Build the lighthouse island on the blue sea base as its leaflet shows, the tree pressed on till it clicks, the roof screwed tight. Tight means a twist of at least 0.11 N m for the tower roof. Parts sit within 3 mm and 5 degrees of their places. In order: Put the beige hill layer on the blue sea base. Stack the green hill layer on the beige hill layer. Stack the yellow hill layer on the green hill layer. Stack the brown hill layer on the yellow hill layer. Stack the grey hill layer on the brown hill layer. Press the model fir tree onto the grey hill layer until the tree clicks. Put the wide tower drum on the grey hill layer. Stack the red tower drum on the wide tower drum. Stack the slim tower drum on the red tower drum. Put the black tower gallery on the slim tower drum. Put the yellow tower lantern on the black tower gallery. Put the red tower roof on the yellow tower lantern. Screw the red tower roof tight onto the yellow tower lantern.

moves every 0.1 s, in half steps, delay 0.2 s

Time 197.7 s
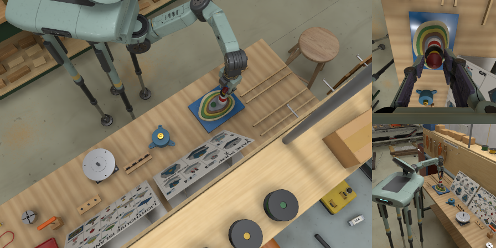C571 R546799397499600501570501428037e521765479

R500502500500424500500
R500500500500446500481
R500502500500472500500
R500500500
hold
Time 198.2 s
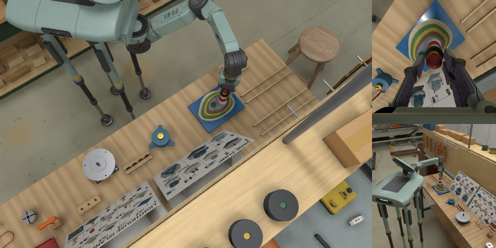C571 R546799397500600500599501490035e519762479

R500498500500500500500
hold
R500498500500506500500
R500498500500534500500
R500498500500566500500
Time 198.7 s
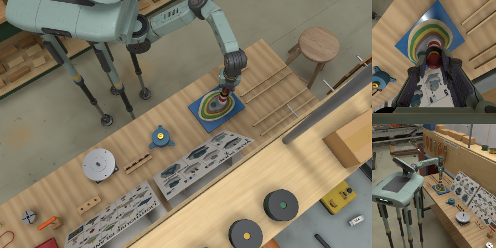C571 R546799397500600500600500491028e519762479

R500498500500592500500e520532494
R500498500500608500500
R500498500500616502500
R500498500500616502500
R500498500500616500500
